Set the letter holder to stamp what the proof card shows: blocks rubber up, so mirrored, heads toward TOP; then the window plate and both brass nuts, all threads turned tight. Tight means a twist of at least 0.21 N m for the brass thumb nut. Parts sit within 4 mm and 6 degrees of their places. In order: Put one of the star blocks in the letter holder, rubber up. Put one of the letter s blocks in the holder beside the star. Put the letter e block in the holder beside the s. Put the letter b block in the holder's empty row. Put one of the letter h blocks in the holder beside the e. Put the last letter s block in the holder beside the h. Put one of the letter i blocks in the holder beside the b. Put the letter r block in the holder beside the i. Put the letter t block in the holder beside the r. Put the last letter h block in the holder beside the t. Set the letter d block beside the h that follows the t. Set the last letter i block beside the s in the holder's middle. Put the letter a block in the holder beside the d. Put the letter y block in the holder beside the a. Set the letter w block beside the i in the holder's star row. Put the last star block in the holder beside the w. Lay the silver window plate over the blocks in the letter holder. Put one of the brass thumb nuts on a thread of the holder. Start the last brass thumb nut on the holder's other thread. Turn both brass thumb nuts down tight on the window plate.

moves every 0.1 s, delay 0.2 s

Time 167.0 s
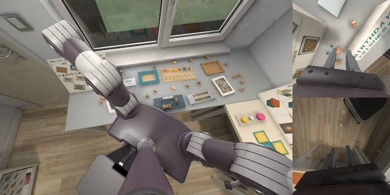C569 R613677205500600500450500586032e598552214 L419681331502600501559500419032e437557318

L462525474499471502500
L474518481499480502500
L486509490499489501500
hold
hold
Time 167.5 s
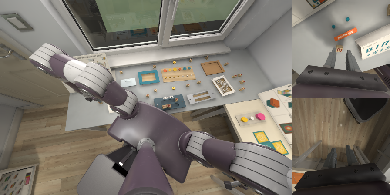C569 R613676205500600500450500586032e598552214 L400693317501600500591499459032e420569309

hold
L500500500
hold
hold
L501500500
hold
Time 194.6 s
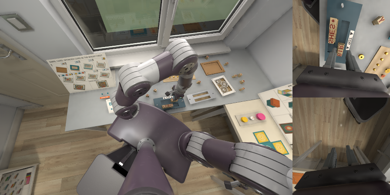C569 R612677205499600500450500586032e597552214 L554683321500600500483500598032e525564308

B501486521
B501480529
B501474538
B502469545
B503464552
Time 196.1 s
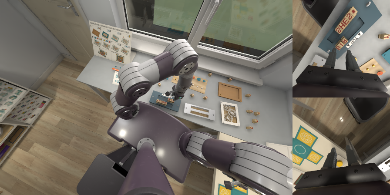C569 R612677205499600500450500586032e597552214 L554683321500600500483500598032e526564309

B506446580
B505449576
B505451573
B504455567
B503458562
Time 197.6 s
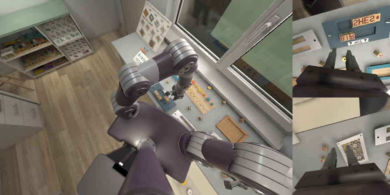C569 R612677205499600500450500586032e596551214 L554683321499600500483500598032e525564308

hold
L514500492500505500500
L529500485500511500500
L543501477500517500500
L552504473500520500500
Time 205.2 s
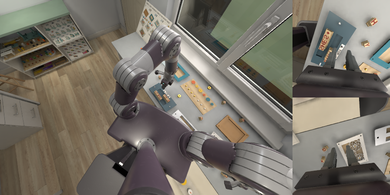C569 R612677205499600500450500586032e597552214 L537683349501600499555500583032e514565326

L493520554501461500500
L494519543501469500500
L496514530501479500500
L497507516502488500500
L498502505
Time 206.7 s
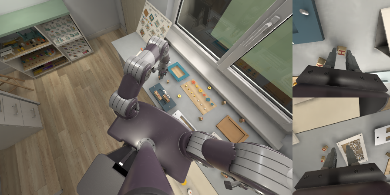C569 R612677205499600500450500586032e597552213 L533703381500600500474500596032e511590346

hold
hold
hold
L499497500
L499483500
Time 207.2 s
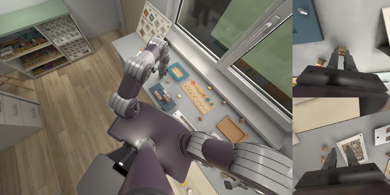C569 R612677205499600500450500586032e597552214 L533704381499600500474500596021e512590347

L499468498500498500500
L500456491500490500500
L500455482500479500500
L501468470499466500500
L501485461499455500500
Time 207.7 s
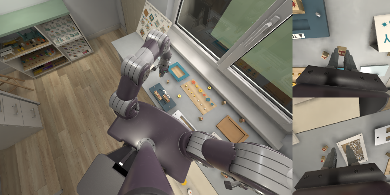C569 R612677204499600500450500586032e597552213 L533692380500600501468499595021e510580343

L501495457499449500500
L501500456499448500500
L501504456499448500500
L501508455500447500500
L501512456500448500500
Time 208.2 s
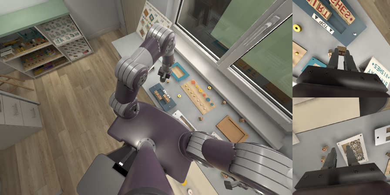C569 R612677205499600500450500586032e597552214 L534684358500600501406500534021e511567332

L501515459499452500500
L501513467499461499500
L500509477500472499500
L499505487500485500500
hold
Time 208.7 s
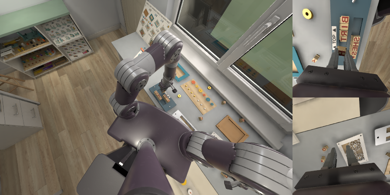C569 R612677205499600500450500586032e597552214 L536690338500600500412500453021e517568323

hold
hold
L500501500
L500503499500499499500
L500504499
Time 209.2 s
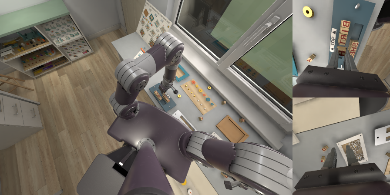C569 R612677205499600500450500586032e597552214 L536691336499600500416500446021e518568322

L499505500
L499505500
L499505500
L500505500
L500505500
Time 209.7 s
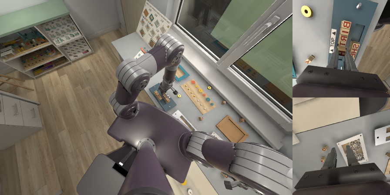C569 R612677205499600500450500586032e597552214 L536694336500600500417500445021e519570323

L499505499500500500500
L499506499
L499505500
L500505500
L500505499
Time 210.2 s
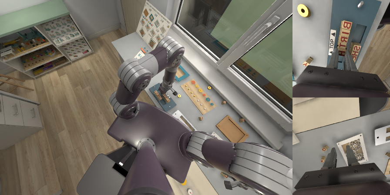C569 R612677205499600500450500586032e597552214 L536697336500600500417500445021e521573323

L499505499
L499504500
L499504500500500500511
hold
hold
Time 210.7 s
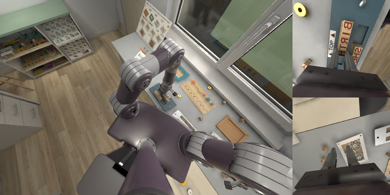C569 R612677205499600500450500586032e597552214 L536700336500600500417500445021e522576324

hold
L499500500
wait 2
R510507488500496500500 L499484500
R522516476500491500500 L497468501
R531525465500488500500 L487460505500496500500
R534531462500487499500 L474463512500491500500
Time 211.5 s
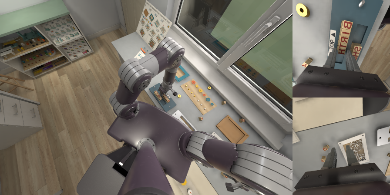C569 R616679201499600500446500584032e599553212 L536696335500600500417500445032e521574323

R528530469499489499500 L458477520500486500500
R519524478499492499500 L445491526499482501500
R509512490499496499500 L440499528499481501500
R503503497 L438500528500480501500
L439499527501480501500
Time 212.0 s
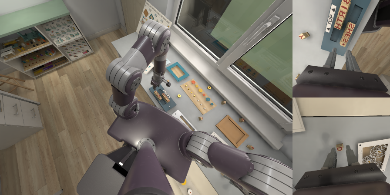C569 R629694187499600501431498573032e609570202 L516684345501600500431500428032e505561326

L438499525500480501500
L436498519500479501500
L435498513500478502500
L434497505501478502500
L434496496501477501500
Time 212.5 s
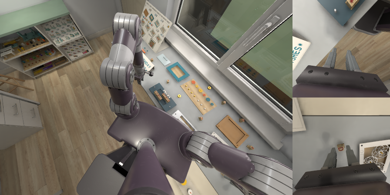C569 R630694186500600500431500572032e610571201 L484683357501600499462500407032e483560336

L435495485500477501500
L438494476500477502500
L443493467500478502500
L447493461499479501500
L450493458499480501500
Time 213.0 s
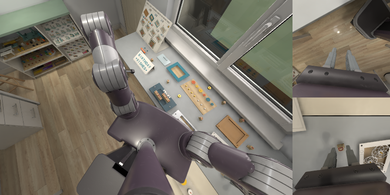C569 R630694186500600500431500572032e610571201 L454681352501600500499500400032e459558332

L452493456499481502500
R500500500 L452493456499481502500
L455493458499482501500
L463495465499485501500
L473496475499489501500
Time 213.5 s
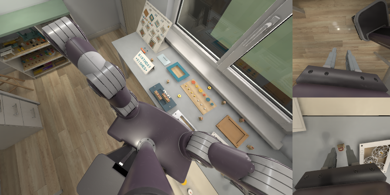C569 R630694186500600500431500572032e610571201 L425678328501600501538501407032e441554316

L486498487498494501500
L495499496
hold
hold
hold
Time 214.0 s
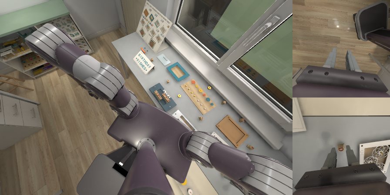C569 R630694186500600500431500572032e610571201 L416676318500600500550500413032e435553308

hold
R500499501
hold
hold
R507504506500498500500
R513509511500497500500
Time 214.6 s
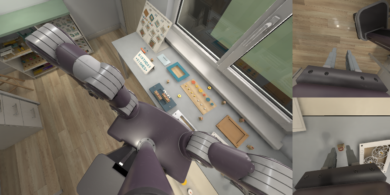C569 R630694186500600500431500572032e610571201 L416676318500600500550500413032e435553308

R510512509500497500500
R504512503
R500514501
R500515500
R500512500
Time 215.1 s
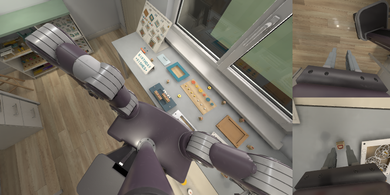C569 R634699189499600500428499570032e614576202 L416676318500600500550500413032e435553308

R500506500
R500502501
R500500501500500500468
hold
hold
hold
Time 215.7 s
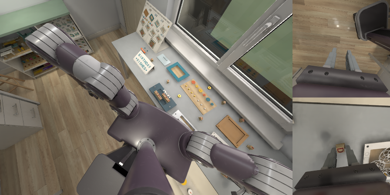C569 R634704189500600500428500570032e615580201 L416676318500600500550500413032e435553308

hold
hold
R500497501
R500482501
R499466502
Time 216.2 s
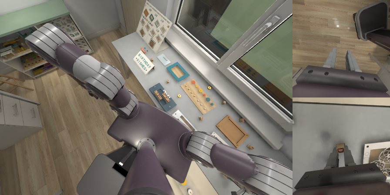C569 R634704189500600500428499570021e615580201 L416676318500600500550500413032e435553308

R497455512500498500500
R495455525500495500500
R492469545500491501500
R489487561500488501500
R488498569501486501500
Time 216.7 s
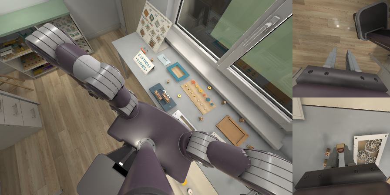C569 R633685197501600499425501566021e610565208 L416676318500600500550500413032e435553308

R488500570502486500500
R487500571502486500500
R486499571501486500500
R485499570501485500500
R483500570501485501500
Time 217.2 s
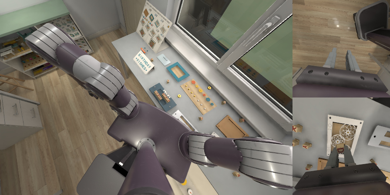C569 R626684232500600499411500546021e610559231 L416676318500600500550500413032e435553308

R479500570501485501500
R476500567501485500500
R471500565501486500500
R465499563501485501500
R459499560501484501500
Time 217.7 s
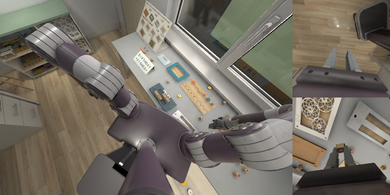C569 R615684268500600499402500520021e605558260 L416676318500600500550500413032e435553307

R455500556502485501500
R451500552502485501500
R447499548501485501500
R445498546501486501500
R443499543501486501500
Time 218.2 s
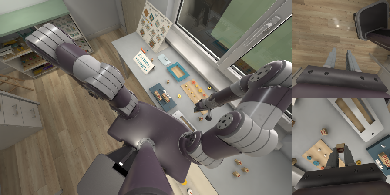C569 R592684297500600499400500492021e587558283 L416676318500600499550500413032e435553307

R442499541501485501500
R442499541501486501500
R442502541501486502500
R442505541501486502500
R443511540501486502500
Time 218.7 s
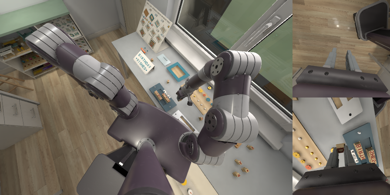C569 R563684320501600499406501467021e563560295 L416676318500600499550500413032e435553307

R447516537501487502500
R457515529501489501500
R470511520501493501500
R484506511501496501500
hold
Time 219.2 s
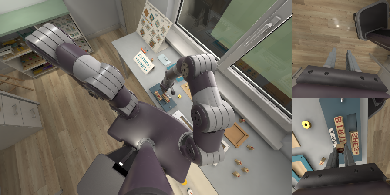C569 R537690338501600499416500446021e544571303 L416676318500600499550500413032e436553307

hold
hold
hold
hold
hold
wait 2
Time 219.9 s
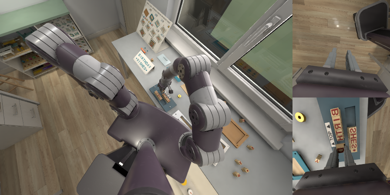C569 R534692340500600500417500445021e542574305 L416676318500600499550500413032e436553307

R501501498
R501502496500501500500
R500504496
R500504497
R501505498
R501505499
R501505499
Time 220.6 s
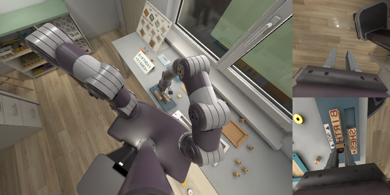C569 R534693339500600500416500445021e541575305 L416676318500600499550500413032e436553307

R501505499
R500505499
R500505499
R501505499
R501505499
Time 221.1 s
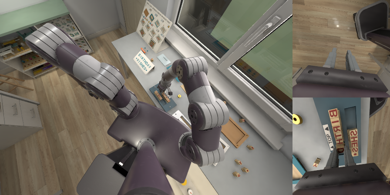C569 R534696339500600500416500445021e541577306 L416676318500600499550500413032e436553307

R501505499
R501505499
R501505498
R501504498
R500503499
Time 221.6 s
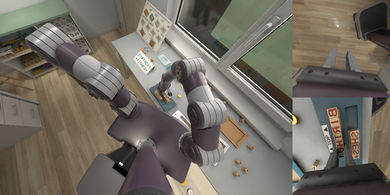C569 R534699338500600500416500445021e541580307 L416676318500600499550500413032e436553307

hold
hold
R500499499500500500511
hold
hold
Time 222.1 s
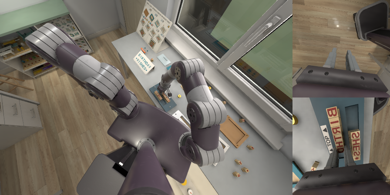C569 R534701338500600500416500445021e541581307 L416676318500600499550500413032e436553307

R501489499
R501472499
R511461498500506500500
R528460494500515500500
R546471491500524500500
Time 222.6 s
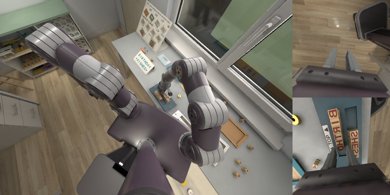C569 R535696338500600500416500445032e541576305 L416676318500600499550500413032e436553307

R561487489499532500497
R568498488499537500500
R571500488500538500500
R570500487500538499500
R570500486499538499500
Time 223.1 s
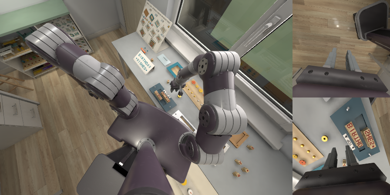C569 R559684334499600500401499490029e558565301 L416676318500600499550500413032e436553307

R571500486499538499500
R571499487500538499500
R571499487500538499500
R571500486499538499497
R571500486499538499497
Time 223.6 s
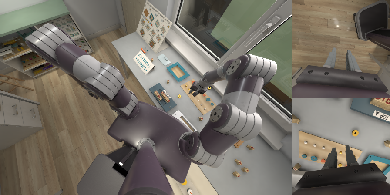C569 R596684328499600500417499556029e582566296 L416676318500600499550500413032e435553307

R571500486500539498500
R571502487500538498500
R571505487500538499500
R568511487500536499500
R566519487500535499500
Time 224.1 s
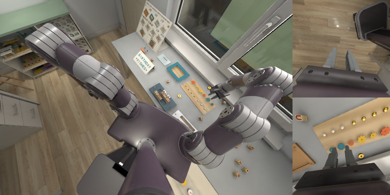C569 R633684322499600500473500596026e603574289 L416676318500600499550500413032e435553307

R556521489500530499500
R542518491500523498500
R525511494500514498500
R510504497
hold
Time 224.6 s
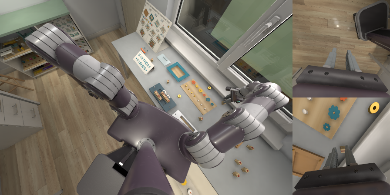C569 R662692317498600500526501596026e618595284 L416676318500600499550500413032e435553307

hold
R500501500
R501510501
R502519502500499500500
R502522502
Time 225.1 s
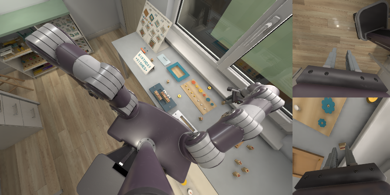C569 R666695316500600500534500594026e620598283 L416676318500600499550500413032e435553307

R501518500
R500512499
R499505499
R499502500
R500500500500500499474
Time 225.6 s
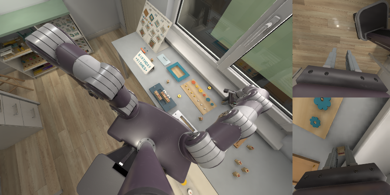C569 R667704316499600499533501594026e620608284 L416676318500600499550500413032e435553307

hold
hold
hold
R500496499
R500481499
R498465499501499500500
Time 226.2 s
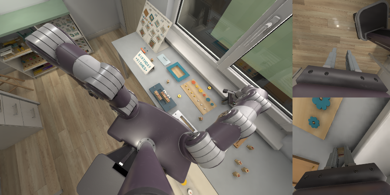C569 R667705317500600499533501594021e620608284 L416676318500600499550500413032e435553307

R488454499500494501500
R474452499499487501500
R454467500499477501500
R437485500499467501500
R430496500499463501500
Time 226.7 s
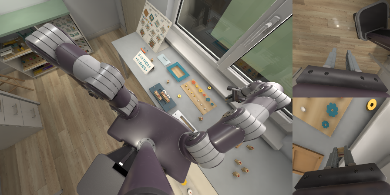C569 R662688317501600500524500597021e616589283 L416676318500600499550500413032e435553307

R427499500499461501500
R427500500500461501500
R427500499500461502500
R428499499499462502500
R428500500499461501500e463484514 Le501500500
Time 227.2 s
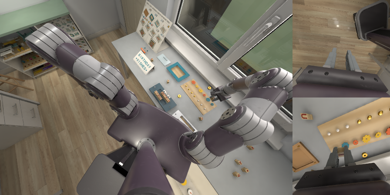C569 R627684317501600500460500591021e599569287 L416676318500600499550500413032e435553307

R427500500500461501500
R428500500500462501500
R427500499500461501500
R428500499500461502500
R428502500499461502500
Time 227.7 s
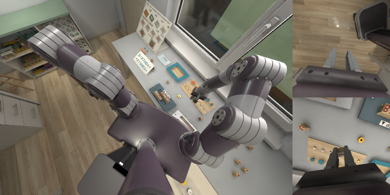C569 R593685317501600500413501550021e578563293 L416677318500600499550500413032e435554307

R429505500499462501500
R430512499500462501500
R435517499500465502500
R448516499500472502500
R462512499500480502500
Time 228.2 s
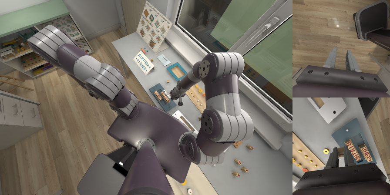C569 R551687318502600500403501474021e552563297 L416677318500600499550500413032e436554307

R480506499500488501500
R493501499
R499500499
hold
hold
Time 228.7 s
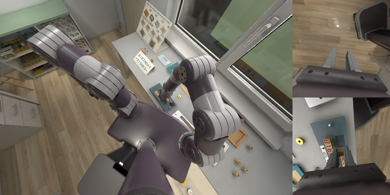C569 R535693318500600500416500446021e540568298 L416677318500600499550500413032e436554307

R500502500
R500504499
R501505499
R501505500
R501505500
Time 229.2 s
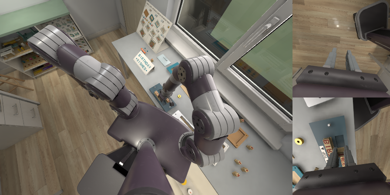C569 R535694318500600500416500446021e540569299 L416677318500600499550500413032e436554307

R500505499
R500505499
R500505500
R501505500
R501506499
